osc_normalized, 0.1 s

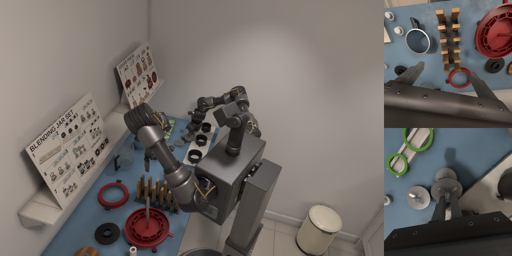R 544 -483 54, 26 -6 -96, -19 -98 1, 13. L 411 80 270, 0 0 -100, 0 100 0, 110. Base. Camera -281 976 1364, 39 -70 -60, -83 -55 10

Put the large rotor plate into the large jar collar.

[-0.007, 0.006, 0.092, 0.015, 0.043, -0.028, 1.00, 0.000, 0.000, 0.000, 0.000, 0.000, 0.000, -1.00, 0.000, 0.000, 0.000]
